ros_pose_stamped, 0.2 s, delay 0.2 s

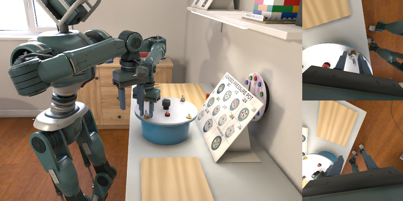R 444 -202 294, 0 0 -100, -51 -86 0, 58. L 410 15 150, 0 1 -100, -100 6 0, 34. Base. Camera 787 -902 635, -33 86 -39, 93 37 1
right_pose: {position: {x: 0.4440, y: -0.2024, z: 0.2942}, orientation: {x: -0.965, y: 0.263, z: 0.002, w: 0.001}}
right_gripper: {position: 0.0577}
left_pose: {position: {x: 0.4099, y: 0.0147, z: 0.1500}, orientation: {x: -0.685, y: 0.728, z: 0.004, w: 0.001}}
left_gripper: {position: 0.0336}
base: {forward: 0.0000, left: 0.0000, turn_left: 0.000}

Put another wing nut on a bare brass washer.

right_pose: {position: {x: 0.4440, y: -0.2023, z: 0.2942}, orientation: {x: -0.965, y: 0.263, z: 0.002, w: 0.001}}
left_pose: {position: {x: 0.4095, y: 0.0151, z: 0.1530}, orientation: {x: -0.683, y: 0.730, z: 0.003, w: -0.003}}
base: {forward: -0.0001, left: 0.0001, turn_left: 0.000}
